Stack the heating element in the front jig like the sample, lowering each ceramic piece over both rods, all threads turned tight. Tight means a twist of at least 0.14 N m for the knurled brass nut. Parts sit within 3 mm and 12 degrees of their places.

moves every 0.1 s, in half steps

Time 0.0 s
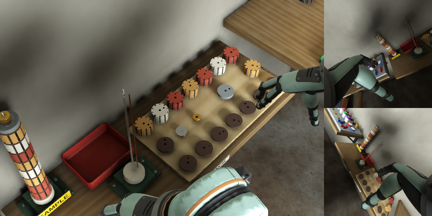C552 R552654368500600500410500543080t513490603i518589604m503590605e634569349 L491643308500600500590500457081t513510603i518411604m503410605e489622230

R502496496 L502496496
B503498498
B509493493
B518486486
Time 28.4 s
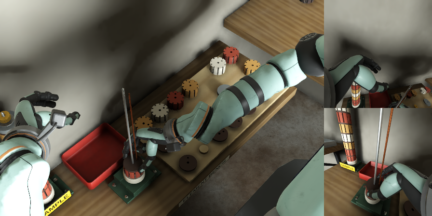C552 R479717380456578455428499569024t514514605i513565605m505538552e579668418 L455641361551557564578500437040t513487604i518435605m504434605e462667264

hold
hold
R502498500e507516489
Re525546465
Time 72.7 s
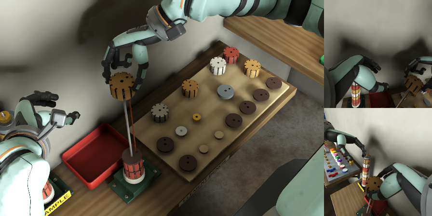C552 R478647380481584450406499534026t513513605i513565605m506538553e567641428 L455641361551557564578500437040t513487604i518435605m504434605e462667264

hold
R504498501
R504510501
R502522498
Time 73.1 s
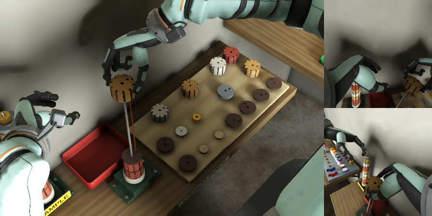C552 R478648380481584450406499534026t513513605i513565605m506538553e567643428 L455641361551557564578500437040t513487604i518435605m504434605e462667264

R502526498
R504530501e505528491
R504550501e510542485
R502572500e516552482
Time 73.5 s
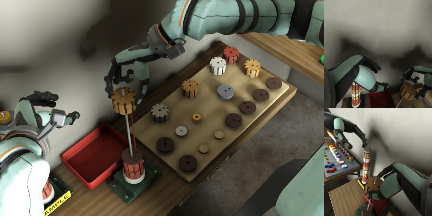C552 R478659380481584450406499534026t513513605i513565605m506538553e569649426 L455641361551557564578500437040t513487604i518435605m504434605e462667264

R502586500e521556479
R502592498e523556475
R504592501e524552473
R504592501e524550473
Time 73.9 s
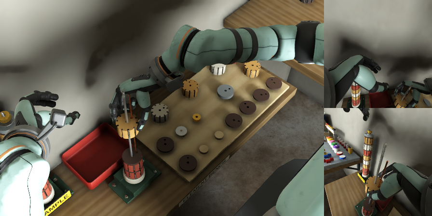C552 R478680380481584450406499534026t513513605i513564605m506538553e575662421 L455641361551557564578500437040t513487604i518435605m504434605e462667264

R502592500500500500500e520546470
R502590500
R502572500
R504554501
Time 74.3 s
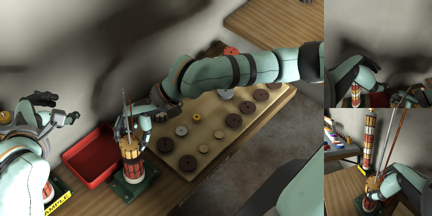C552 R478699380481584449406500534026t513513605i513564605m506538553e579671415 L455641361551557564578500437040t513487604i518435605m504434605e462667264

R502534500
R502518500
R502506498
hold
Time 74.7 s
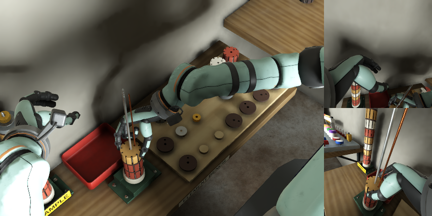C552 R478703380481584449406499534026t514513605i513564605m506538553e580673413 L455641361551557564578500437040t513487604i518435605m504434605e462667264

hold
R502498500t501513498i500487498
Rt500504500i500496500
Rt500499500i500501500
R503498504t500499500i501501500
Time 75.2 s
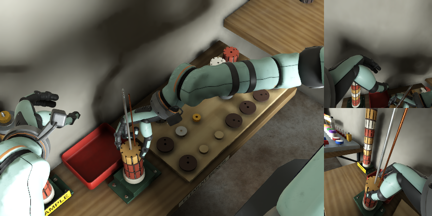C552 R478703380481584450406499534028t514511605i513566606m506538553e580673413 L455641361551557564578500437040t513487604i518435605m504434605e462667264

R509498521t500498500i501502500
R519498541i500502500
R537500557500506500500t500496500i500505500m500500501
R554504563498514502500t499497500m500499505
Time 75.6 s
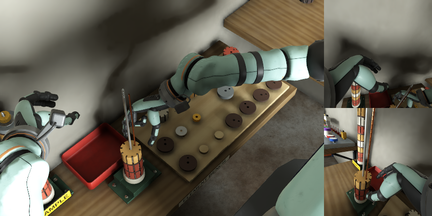C552 R483704390479584450407499537032t514508605i513569606m506538554e585671417 L455641361551557564578500437040t513487604i518435605m504434605e462667264

R570510553498524504500i499503500m500500505
R577516540498530504500m500500505
R580518535498534504500m500500505
R580520533498534504500
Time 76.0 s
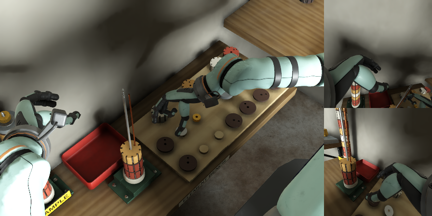C552 R500707400466582455419498558034t513507605i513571606m506537560e605676415 L455641361551557564578500437040t513487604i518435605m504434605e462667264

R581520531498534504500
R581520531496534501500
R580520533496536501500
R579520530498536504500
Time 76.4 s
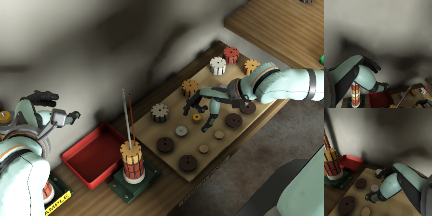C552 R517712408453580463437498578034t513507605i512571606m506537562e625680405 L455641362551557564578500437040t513487604i518435605m504434605e462667264

R579520530498534504500
R579520530498534504500
R579520530498534504500
R577520530498534504500
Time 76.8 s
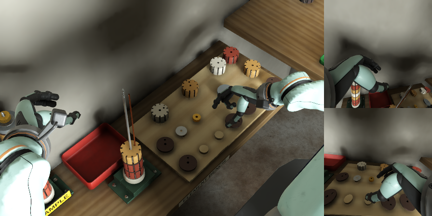C552 R535717415443578475459499591034t513507605i512571606m506537562e641681390 L455641361551557564578500437040t513487604i518435605m504434605e462667264

R577520530498534504500
R571520527498532504500
R552514521498524502500
R533508512500516500500
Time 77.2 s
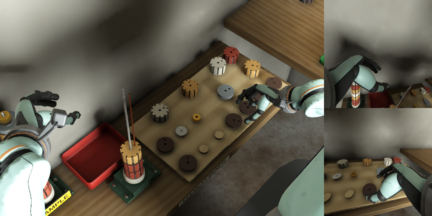C552 R548721421437577486478500598034t513507605i512571606m506537562e649680377 L455641361551557564578500437040t513487604i518435605m504434605e462667264

R517504506500508500500
hold
hold
hold
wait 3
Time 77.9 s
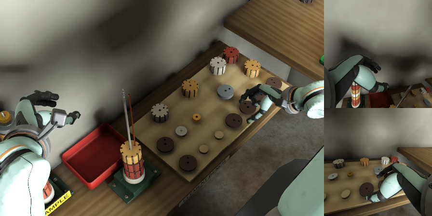C552 R549721422437576487480500598034t513507605i512571606m506537562e649681375 L455641362551557564578500437040t513487604i518435605m504434605e462667264

R488504496
R474514495e476518501
R471526494e470520498
R474534495e471520494
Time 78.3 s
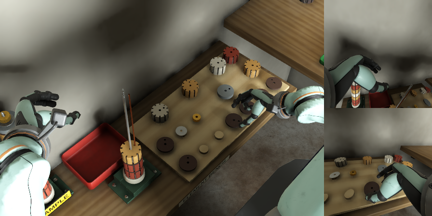C552 R544726421437576487480500598034t513507605i512571606m506537562e645684375 L455641362551557564578500437040t513487604i518435605m504434605e462667264

R486528496e481512493
R498520498e491506495
R502510500e496502498
Re498502500
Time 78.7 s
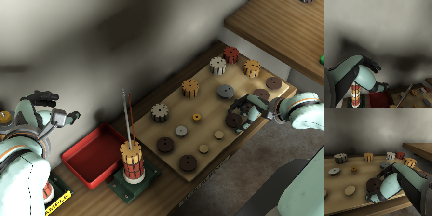C552 R543730421437576487480500598034t513507605i512571606m506537562e642685373 L455641361551557564578500437040t513487604i518435605m504434605e462667264

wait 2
Rt500502500i500499500
Rt500507500i500493500
Rt500503500i500495500
Rt500505500i501496500
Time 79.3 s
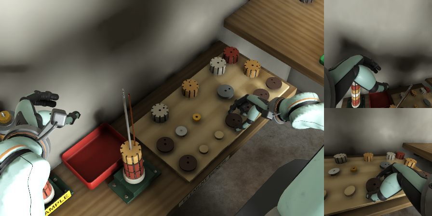C552 R543730421437576487480500598028t513511605i512567606m506537562e642686373 L455641361551557564578500437040t513487604i518435605m504434605e462667264

Rt499501500i500498500
Rt500504500i500495500
Rt500501500i500498500
Rt501507499i501493499m500500499
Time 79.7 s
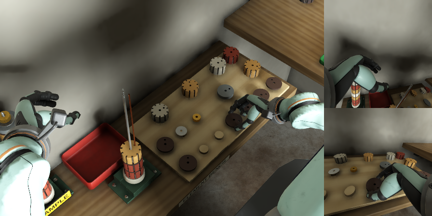C552 R543730421437576487480500598027t513512605i513565606m506537562e642686373 L455641362551557564578500437040t513487604i518435605m504434605e462667264

Rt501514497i502487497m500500497
Rt501517497i502484497
R502492498i501485497m500500497
R502474498t501517497i501483497m500500497
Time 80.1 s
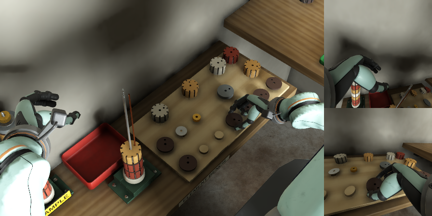C552 R543730421437576487480500598024t513513604i514564605m506537559e642685373 L455641362551557564578500437040t513487604i518435605m504434605e462667264

R498452498
R489428493500494500500m500500497e508488529
R478410485500486500500e507484551
R465410477500476500500
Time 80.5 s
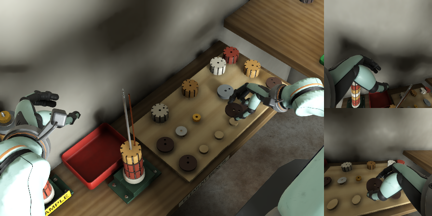C552 R541718420437577485477500597024t513513604i513563606m506537556e644683379 L455641361551557564578500437040t513487604i518435605m504434605e462667264

R453416472500470502500m500500498
R448416469500466502500
R446416469500464500500
R446418467500464500500
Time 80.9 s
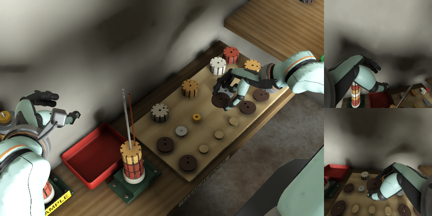C552 R529697412443577470452500588024t513513604i513563606m506537554e637680397 L455641362551557564578500437040t513487604i518435605m504434605e462667264

R446418467500466500500
R444418467498466502500
R444416469498464502500
R444416469500464500500
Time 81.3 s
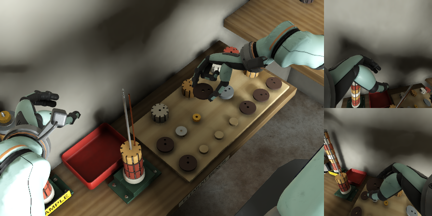C552 R518682405452576457434500575024t513513604i513563606m506537554e623673414 L455641362551557564578500437040t513487604i518435605m504434605e462667264

R444416469500464500500
R444416467498464502500
R444416467498466502500
R444416467500466500500
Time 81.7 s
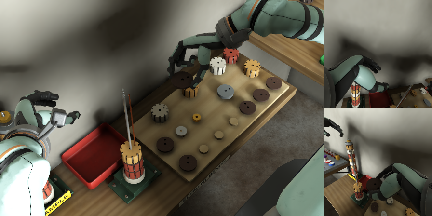C552 R505662397467577445414500551024t513513604i513563606m506537554e604661427 L455641362551557564578500437040t513487604i518435605m504434605e462667264

R442416466500466502500
R438424462498468502500
R433438457498474500500
R427466454500484502500e406482480
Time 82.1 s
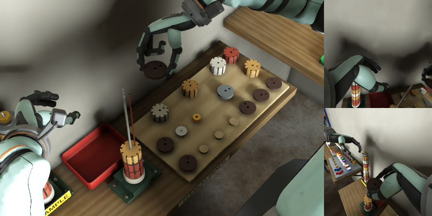C552 R491646388482576438404501529024t513513604i513563606m506537554e582649432 L455641362551557564578500437040t513487604i518435605m504434605e462667264

R429494455e420502467
R448510463500500502500e445510473
R471514478e470512480
R487508492
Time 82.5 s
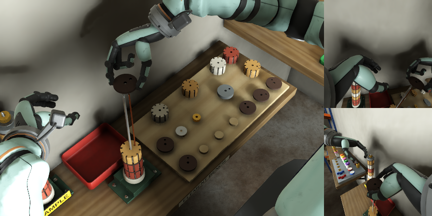C552 R479647380483577438404500527024t513513604i513563606m506537554e570650426 L455641361551557564578500437040t513487604i518435605m504434605e462667264

hold
R504500501
hold
hold
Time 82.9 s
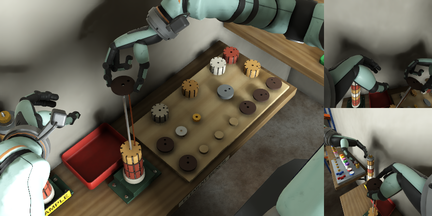C552 R478648380482576438404500527024t513513604i513563606m506537554e569650426 L455641361551557564578500437040t513487604i518435605m504434605e462667264

hold
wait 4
R502496498
R502498496504498501500
R502500496506498503500
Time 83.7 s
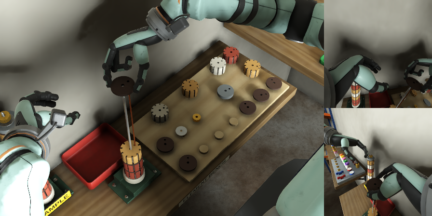C552 R478648380483577439404499526024t513513604i513563606m506537554e569650426 L455641361551557564578500437040t513487604i518435605m504434605e462667264

R502502498
R502506498
R502508498
R502508500
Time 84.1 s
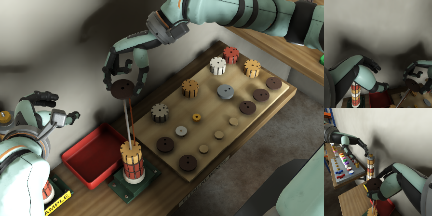C552 R478650380482578440403498526024t513513604i513563606m506537554e569652425 L455641361551557564578500437040t513487604i518435605m504434605e462667264

R502506500
hold
hold
R504498501
R504510501
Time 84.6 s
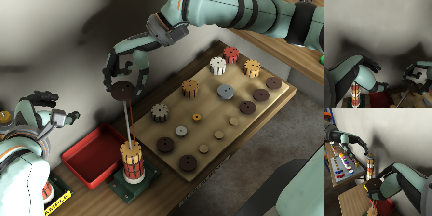C552 R478651380482578440404498526024t513513604i513563606m506537554e570652425 L455641361551557564578500437040t513487604i518435605m504434605e462667264

R502524498
R502528498
R502534500
R504558501
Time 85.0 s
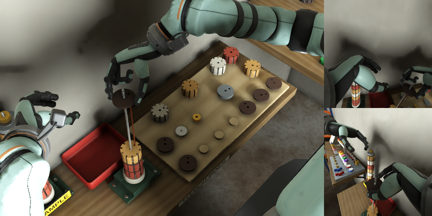C552 R478658380482578440403498526024t513513604i513563606m506537554e572657423 L455641361551557564578500437040t513487604i518435605m504434605e462667264

R502580500
R502592500e522556467
R502596500e523554463
R502598498e523548465
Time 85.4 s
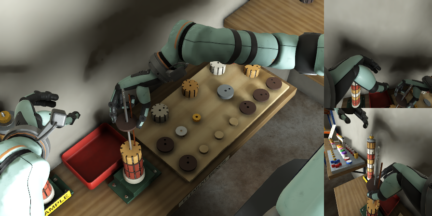C552 R478678380482578439403498526024t513513604i513563606m506537554e577668417 L455641361551557564578500437040t513487604i518435605m504434605e462667264

R504596499e520540468
R504580501e514532474
R502560500
R502540498
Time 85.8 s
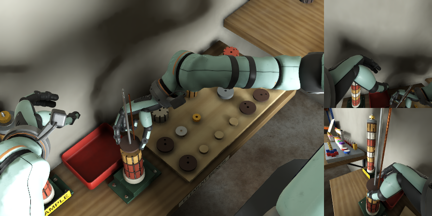C552 R478697380482577439403498526024t513513604i513563606m506537554e581676410 L455641361551557564578500437040t513487604i518435605m504434605e462667264

R502520500
R502506500
hold
hold
R502498500t501509499i501491499
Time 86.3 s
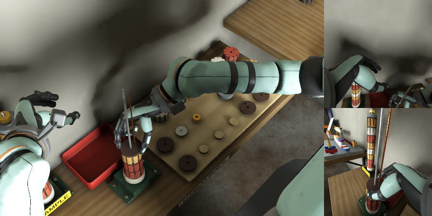C552 R478700380482578440403498526024t513513604i513563606m506537554e581676410 L455641361551557564578500437040t513487604i518435605m504434605e462667264

R502500500t500499500i500499500
Ri500501500
R504496502t500499500i500502500
R508496519t500498500i500502500
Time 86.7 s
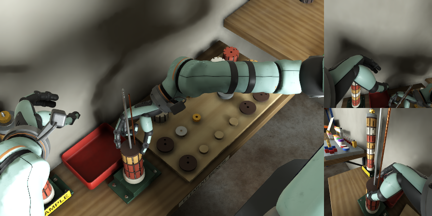C552 R478700381482578439403498526028t514511605i513566606m506537554e581676410 L455641361551557564578500437040t513487604i518435605m504434605e462667264

R513498540t500497500i500502500
R522502561500504500500t499494500i500507500m500500503
R528510576500510500500t499496500i500506500m500500505
R534522579500520500500t499498500m500499506
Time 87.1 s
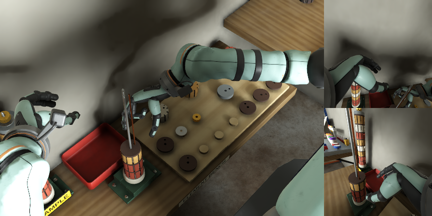C552 R482702393480578440405498530035t513507605i513571606m506537556e587675414 L455641361551557564578500437040t513487604i518435605m504434605e462667264

R536532577500530500500i500501500m500500505
R537536575498534500500m500500504
R539538574498534500500
R537538571500532500500
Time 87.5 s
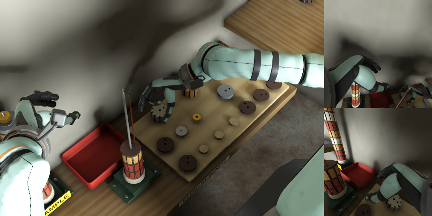C552 R490711412465577447416499554035t513506605i513572606m506537562e598677413 L455641361551557564578500437040t513487604i518435605m504434605e462667264

R537538571500534500500
R535538569500534500500
R532534565500530500500
R524524547500522500500
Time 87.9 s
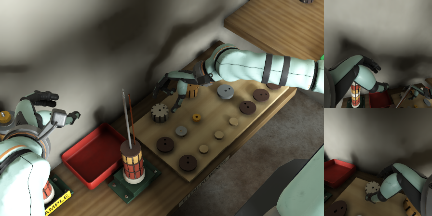C552 R496719426454577455429500571035t513506605i513572606m506537562e604680410 L455641361551557564578500437040t513487604i518435605m504434605e462667264

R517514528500514500500
R508506513
R502500502500502500500
hold
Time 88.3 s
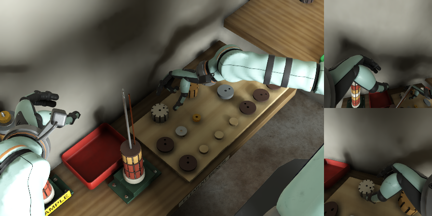C552 R498721430451576458434500575035t513506605i513572606m506537562e605681409 L455641362551557564578500437040t513487604i518435605m504434605e462667264

hold
hold
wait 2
R493500491
R482504484
